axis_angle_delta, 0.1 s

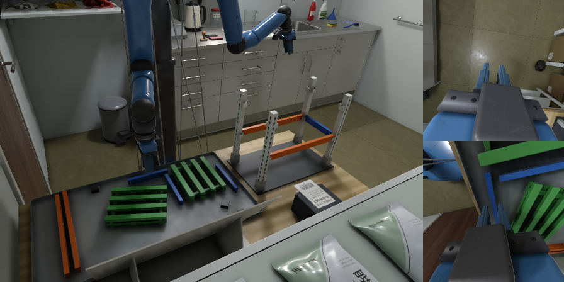R 350 -393 64, 0 0 -100, 95 -30 0, 21. L 192 690 244, 10 37 -92, 95 -31 -2, 22. Base. Camera 1064 -825 730, -57 60 -56, 70 71 5

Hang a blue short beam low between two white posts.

right position: 0.1 -0.1 -0.6
left position: 0.0 0.0 0.0
base: 0.0 0.0 0.0
